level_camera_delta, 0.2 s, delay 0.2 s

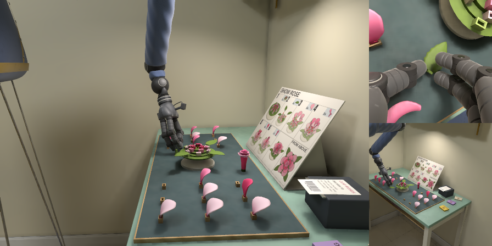R -35 327 992, 27 89 -37, -42 -24 -88, 11, tips 0 -17 177, 15 16 178, -15 16 178. Base. Camera 1174, 0 23 97, 100 2 0

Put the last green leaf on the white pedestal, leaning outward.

R500505497500500500500t500500501i500500500m500500500 B500500500
